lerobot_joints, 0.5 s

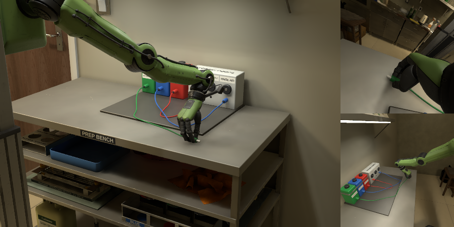R joints 45 20 25 -107 170, 453 -411 16, -1 -15 -99, -99 12 0, 11, tips 14 32 124, 25 58 125, 7 58 125, -10 40 59. Torso joints 782. Base. Camera -780 -1205 654, 76 55 -35, 59 -81 0
{"j1.pos": 45.1, "j2.pos": 20.2, "j3.pos": 24.8, "j4.pos": -106.9, "j5.pos": 170.5, "grip.pos": 11, "thumb_x.pos": 13.9, "thumb_y.pos": 32.0, "thumb_z.pos": 124.0, "index_x.pos": 25.0, "index_y.pos": 57.5, "index_z.pos": 125.4, "middle_x.pos": 7.4, "middle_y.pos": 57.9, "middle_z.pos": 124.9, "ring_x.pos": -9.9, "ring_y.pos": 40.3, "ring_z.pos": 58.6, "t1.pos": 781.7, "forward.pos": 0.0, "left.pos": 0.0, "turn_left.pos": 0.0}

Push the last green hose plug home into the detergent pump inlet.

{"j1.pos": 43.6, "j2.pos": 23.1, "j3.pos": 37.8, "j4.pos": -111.4, "j5.pos": 162.8, "grip.pos": 0, "thumb_x.pos": 17.7, "thumb_y.pos": 53.1, "thumb_z.pos": 117.0, "index_x.pos": 22.0, "index_y.pos": 46.5, "index_z.pos": 121.4, "middle_x.pos": 5.3, "middle_y.pos": 47.0, "middle_z.pos": 120.0, "ring_x.pos": -9.9, "ring_y.pos": 42.3, "ring_z.pos": 56.0, "t1.pos": 781.7, "forward.pos": 0.0, "left.pos": 0.0, "turn_left.pos": 0.0}
